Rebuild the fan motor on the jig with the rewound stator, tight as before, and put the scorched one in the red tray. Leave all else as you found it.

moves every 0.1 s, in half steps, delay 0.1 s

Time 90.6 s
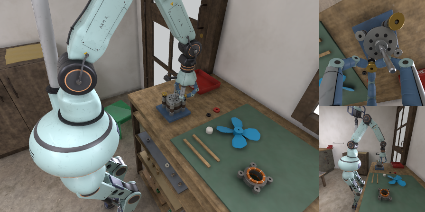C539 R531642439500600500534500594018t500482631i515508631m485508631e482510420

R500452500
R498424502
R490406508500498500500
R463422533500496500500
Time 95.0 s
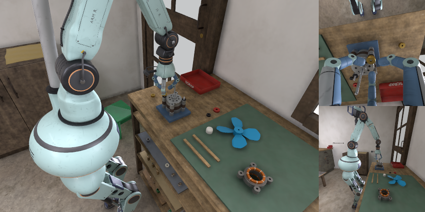C539 R507640445500600500514500599034t500475633i521512633m479513633e469503420

R500530500
hold
hold
R500500500
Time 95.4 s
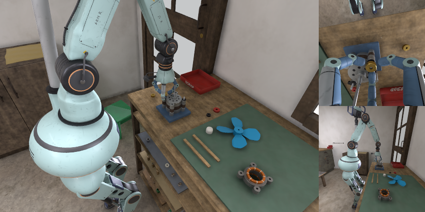C539 R507643445500600500514500599034t500475633i521512633m479513633e472505422

hold
hold
hold
Rt500507500i495497500m505497500
Rt500513500i490494500m510494500
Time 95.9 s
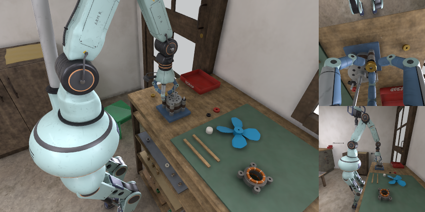C539 R507644445500600500514500599031t500476633i521512633m479512633e472505422

Rt500512500i489494500m510494500
Rt500499499i499500499m501499499
Rt500500496i499499496m502498495
Rt500503494i495497493m506496492
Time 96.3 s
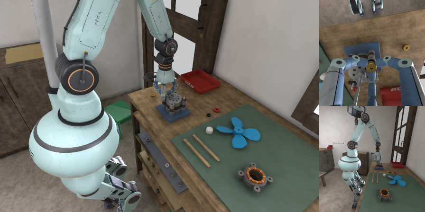C539 R507644445500600500514500599020t500481632i515508631m484509632e472505422

R500500500500494500500t500505496i495497495m506496494
R500498500500468500500t500505499i497498499m504497498
R500496500500442500500
R500496500500430500500m505498498
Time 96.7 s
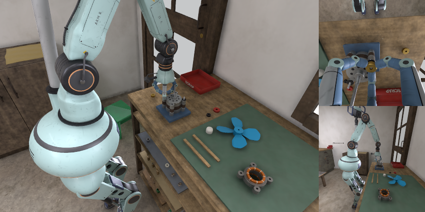C539 R507644445500600500492500600019t500481632i514509631m484508632e472505422

R500498500500424500500t500505497i497496498m507498497
R500498502500424500500i497495497
R500498502500430498500i496494497
R500496500500456498500t500506496m507499496
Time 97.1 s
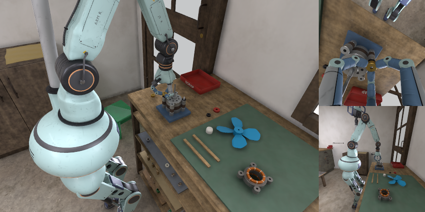C539 R507643445500600501438500579019t500481632i514510632m484506631e472504422

R500492502498482500500i495493496m508500496
hold
R500496500500500500500i495492494
Ri494492494m506499497
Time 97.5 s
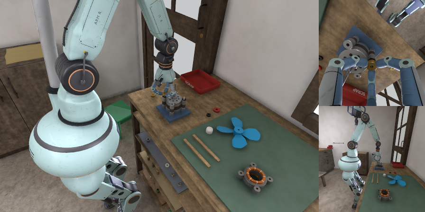C539 R507642445500600500436500577018t500482632i516508632m487509631e471504422

Rt500505497i495494495m503498498
R500496500t500504498i496495497m501499500
R498478500
R500454500i495495496
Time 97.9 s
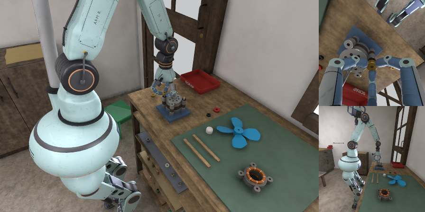C539 R507640445500600500436500577019t500482632i516508632m487509631e470503421

R502422500m502498499
R514402500
R550422505500498500500t500505497i494495495m502497498
R592456509i493495495m503497498
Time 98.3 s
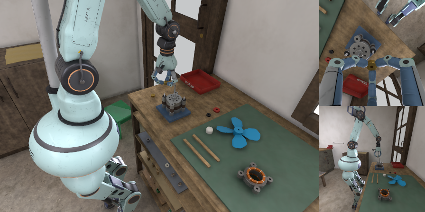C539 R512623445501600500435500576019t500482632i516508632m487509631e460498414

R618490513498496502500t500506496i492494494m504496497
R626512512500496500500
R624522510500496498500
R620524509t500506497m504497498
